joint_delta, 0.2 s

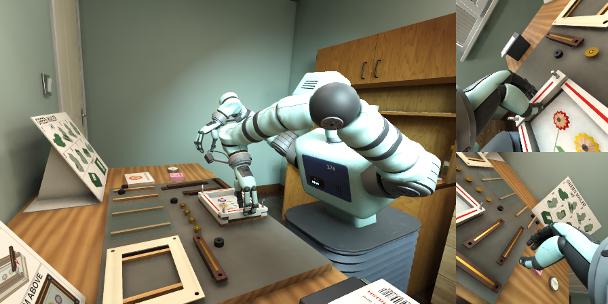R joints 149 105 -101 131 -117 90 -150, 487 -281 975, 0 0 -100, 100 0 0, 26, tips 13 20 104, 18 59 106, 3 59 105. L joints 142 30 -105 91 -110 131 -61, 496 40 874, -4 1 -100, 0 -100 -1, 15, tips 13 -24 104, 18 -51 105, 3 -52 105. Torso joints 86. Base. Camera 783 514 1131, -43 -88 -19, -90 43 5

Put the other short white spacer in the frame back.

R500500500500500500500499t500500500i500500500 L499500500500499499501486t501486496i499511496m500505498 B500500500
